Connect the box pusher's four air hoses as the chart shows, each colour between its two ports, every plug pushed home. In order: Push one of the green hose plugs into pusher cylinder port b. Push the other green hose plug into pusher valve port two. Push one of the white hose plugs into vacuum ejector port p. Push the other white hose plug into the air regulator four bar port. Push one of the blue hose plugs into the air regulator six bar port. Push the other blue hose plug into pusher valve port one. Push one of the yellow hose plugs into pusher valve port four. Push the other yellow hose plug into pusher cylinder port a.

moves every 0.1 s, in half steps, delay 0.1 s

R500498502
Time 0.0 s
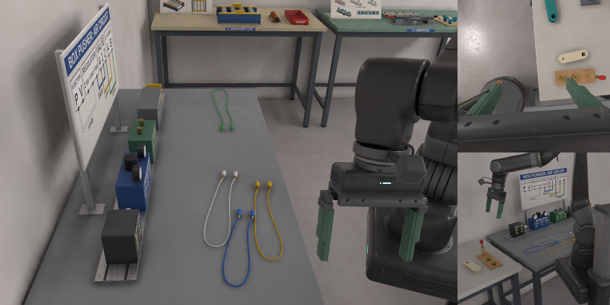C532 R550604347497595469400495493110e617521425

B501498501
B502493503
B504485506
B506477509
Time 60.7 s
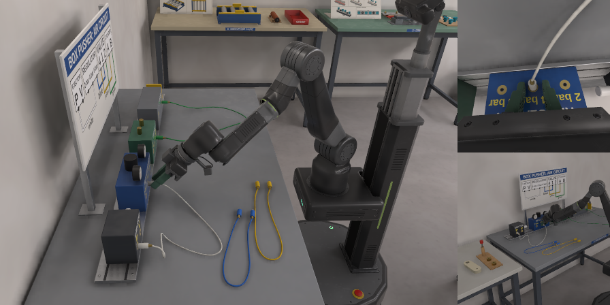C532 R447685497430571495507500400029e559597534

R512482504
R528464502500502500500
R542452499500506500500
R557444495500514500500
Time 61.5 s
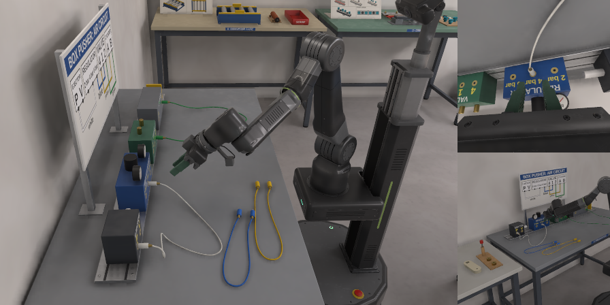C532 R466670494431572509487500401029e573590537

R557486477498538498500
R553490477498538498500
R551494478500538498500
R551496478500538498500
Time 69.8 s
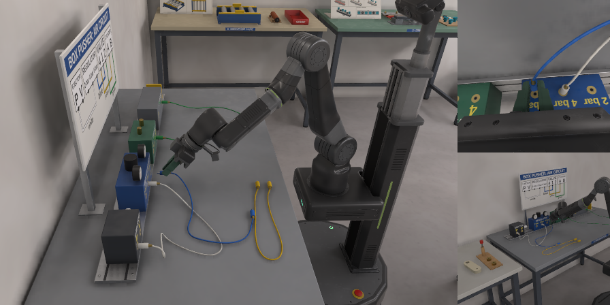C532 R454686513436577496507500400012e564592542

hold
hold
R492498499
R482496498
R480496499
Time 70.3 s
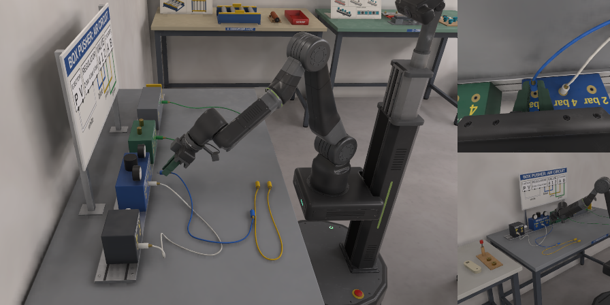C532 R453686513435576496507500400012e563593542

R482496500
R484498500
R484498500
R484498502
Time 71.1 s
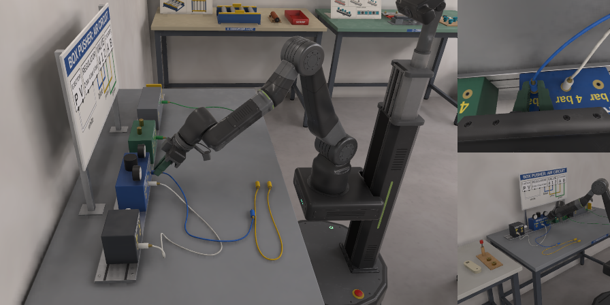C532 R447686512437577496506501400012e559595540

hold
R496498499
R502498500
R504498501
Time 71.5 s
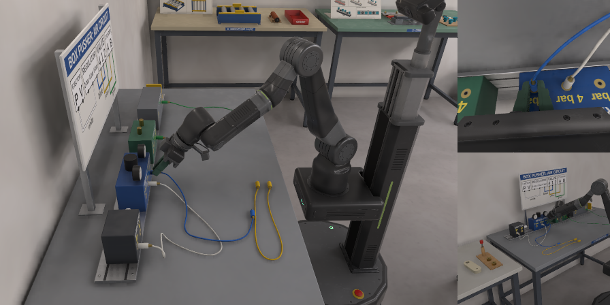C532 R446686512437577496506501400012e558596540

hold
hold
hold
R504498501
hold
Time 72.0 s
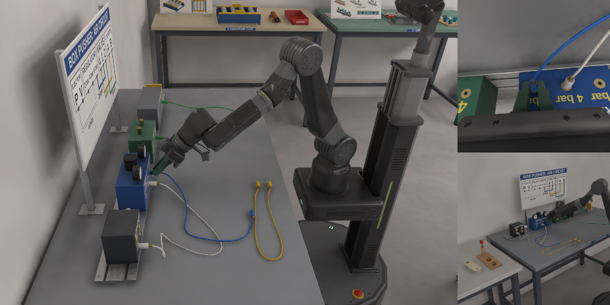C532 R446686512436576496506500400012e559595540

R506496501
hold
hold
R506496501498500500517
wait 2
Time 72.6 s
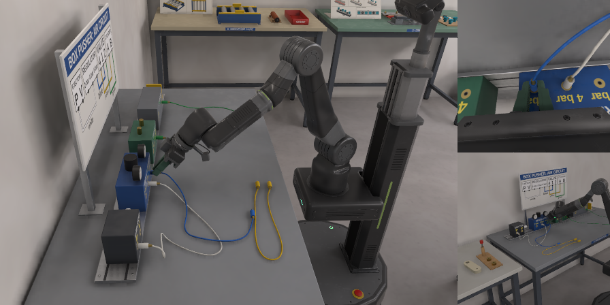C532 R446686512435576496506500400012e559595541

hold
hold
R502500500
R506494501
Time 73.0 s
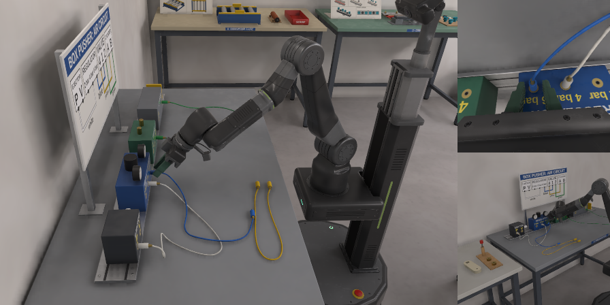C532 R447685512435576496506500400029e559595541

R514482502
R526468501500502500500
R541454497500506500500
R556446491500512500500
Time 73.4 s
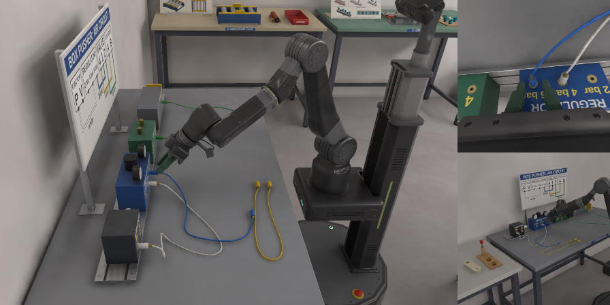C532 R450681512436576496505500400029e563593542

R569446481500520498500
R574454475500528498500
R572466471500534498500
R567476468501536496500
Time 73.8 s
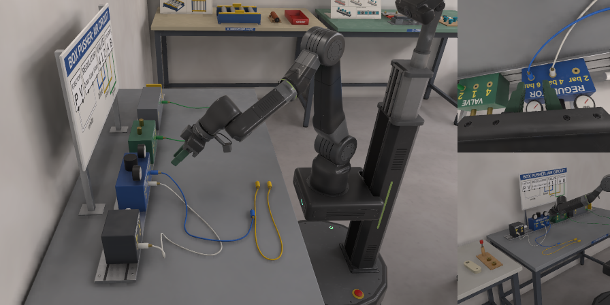C532 R465670507436577507488500401029e574588543

R561484467499536496500
R559490467498536498500
R557492467498536498500
R556494469499536496500
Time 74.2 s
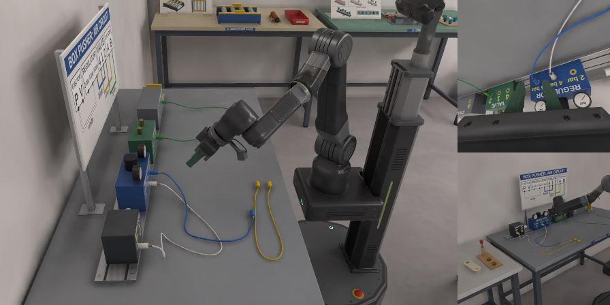C532 R479667500442578524462499408029e579588539

R554496469499536496500
R554498469499536496500
R552502468499536496500
R552502468498536498500
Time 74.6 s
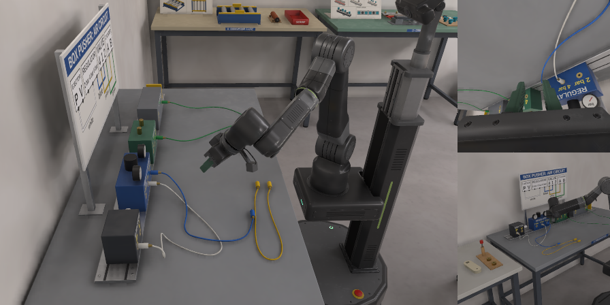C532 R490666492453580537438500422029e580590532

R553504466498536498500
R552504468498536498500
R552506468496536498500
R552508468496536498500
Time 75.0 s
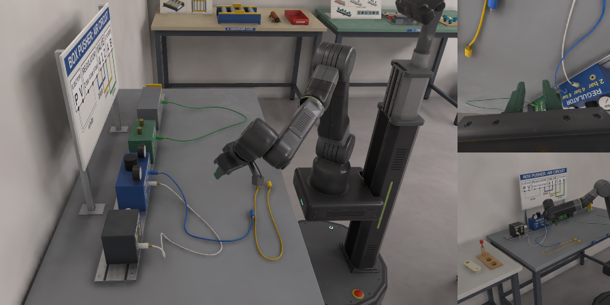C532 R502667485466581547419500442029e579593524

R552510468498536498500
R553512466498536498500
R553514466496536498500
R552520470496534498500
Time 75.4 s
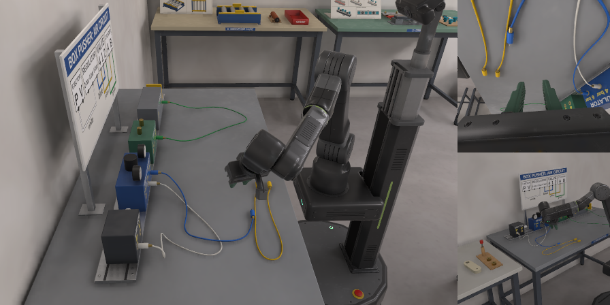C532 R513670477481582553406500466029e579597516

R550524474498532500500
R543530481498528500500
R532534490498522500500
R520532499498514498500
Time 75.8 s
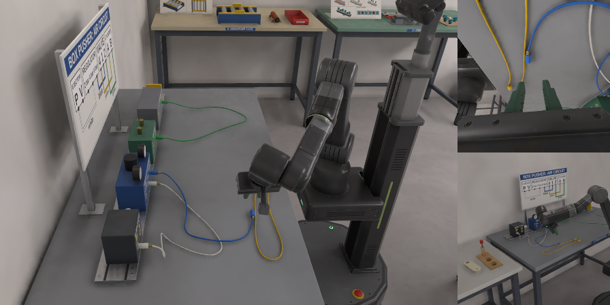C532 R523676471493583555401500488029e579600511

R512528504
R505518507
hold
hold
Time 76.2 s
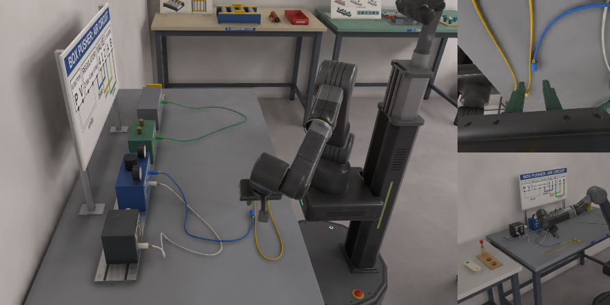C532 R525682472496583555400500492029e579601509

hold
R500498502
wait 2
R498500504
hold
R500498502
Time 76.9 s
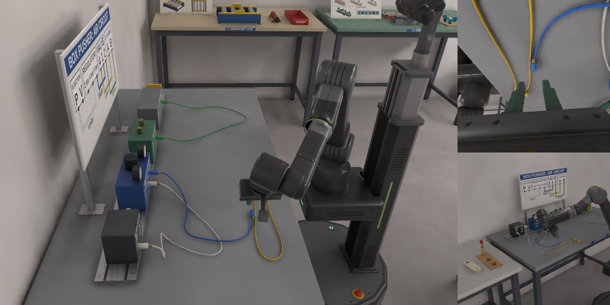C532 R525681472496584555400500492029e579601509

hold
hold
R499504504502502502500
R499512508
R501524510502502500500
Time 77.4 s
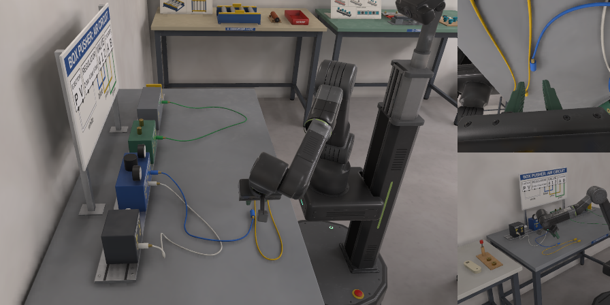C532 R525682472496583555400500493029e578601509

R500532514504502501500
R498538514504504501500
R498540512504504501500
R501536510
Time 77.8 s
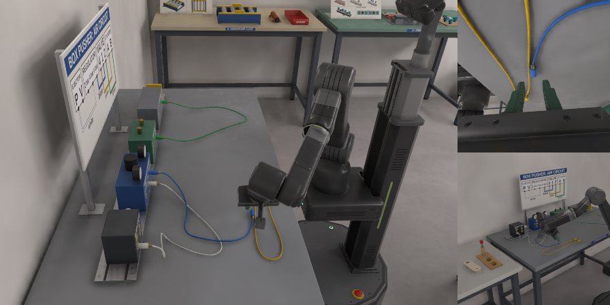C532 R524689474497582557400500495029e577603508

R501528506
R499518504
R500512502
R502506502
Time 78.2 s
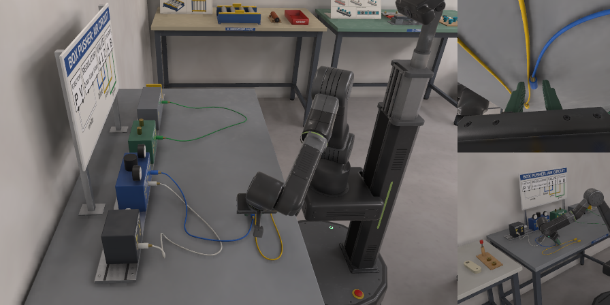C532 R524695476497581559400500496029e576605506

hold
hold
R500498500500500500471
hold
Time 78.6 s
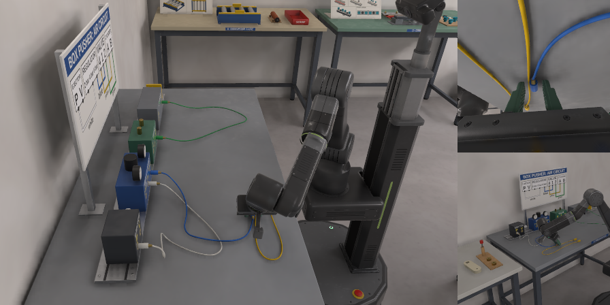C532 R524696476497581558400500496029e576605505

hold
hold
hold
hold
